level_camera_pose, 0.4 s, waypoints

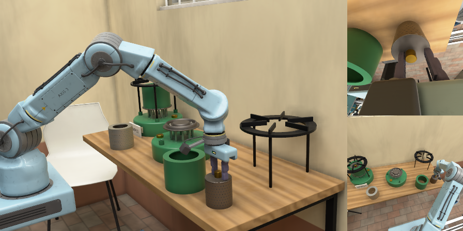R 95 435 1045, 0 100 0, 51 0 -86, 37. Base. Camera 533, -2 24 97, 100 7 0
R524609511500600500551500414037 B500500500

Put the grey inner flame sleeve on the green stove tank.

R524609511500600500551500414000
